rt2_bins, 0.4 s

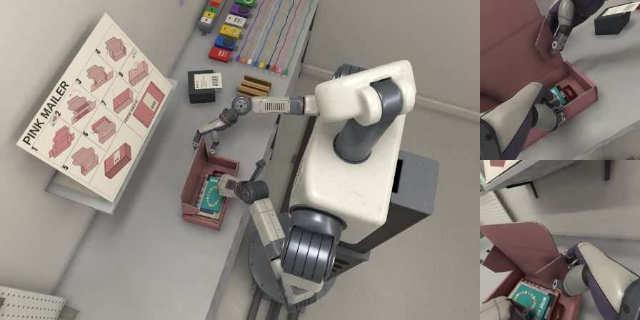R 465 -107 899, -11 78 -62, 99 17 3, 21, tips 13 29 124, 21 65 125, 4 65 125, -13 63 123, -27 62 109. L 342 -53 814, 0 -22 -98, -100 6 -1, 0, tips 16 -41 124, 20 -53 125, 4 -52 124, -12 -50 121, -27 -51 109. Base. Camera 164 411 2122, 13 -40 -91, -94 -33 1

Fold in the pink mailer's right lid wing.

0 124 119 128 123 127 134 123 129 118 127 128 135 128 128 135 128 129 134 127 128 137 128 128 128 128 128 128 128 255 128 128 128 128 128 128 128 128 128 128 128 128 128 128 128 128 128 128
